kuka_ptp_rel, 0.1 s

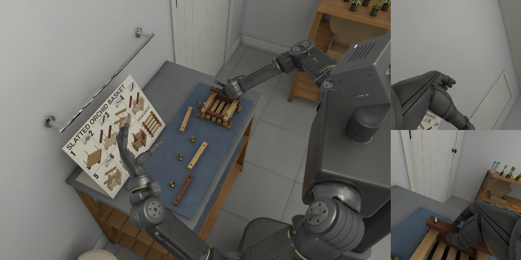R joints 43 66 -78 91 22 -75 157, 483 -499 95, 45 -10 -89, -18 -98 1, 7, tips 13 25 104, 13 50 105, 5 38 53, -9 35 47, -18 35 43. L joints 33 23 -6 100 104 -45 29, 567 115 510, -7 -99 15, -95 2 -30, 81, tips 13 10 103, 18 -89 104, 3 -89 105, -11 -90 102, -24 -88 86. Torso joints 804. Base. Camera 280 551 1195, 19 -57 -80, -95 -30 0

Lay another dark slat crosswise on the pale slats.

R: PTP_REL {A1 -0.08, A2 -0.05, A3 0.04, A4 -0.12, A5 -0.05, A6 0.08, A7 0.01}
R: GRIP(0.0)
